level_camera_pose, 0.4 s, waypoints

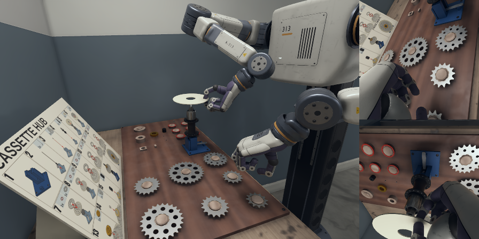R 75 171 667, -93 6 37, 4 100 -6, 0, tips 17 37 106, 19 50 108, 6 45 63, -10 43 56, -22 42 51. L 175 308 410, 0 100 0, 86 0 -51, 10, tips 17 -29 106, 18 -65 107, 6 -43 74, -10 -40 66, -22 -39 59. Base. Camera 1210, -2 34 94, 100 5 0
R519543417407506537504600494000t500500500i500500500m500500500r500500500l500500500 L544577353500600500586500449010t500500500i500500500m500500500r500500500l500500500 B500500500

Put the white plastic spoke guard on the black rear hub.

R519552418407509537505599488000t502507496i501493495r500499500 Lt500500499
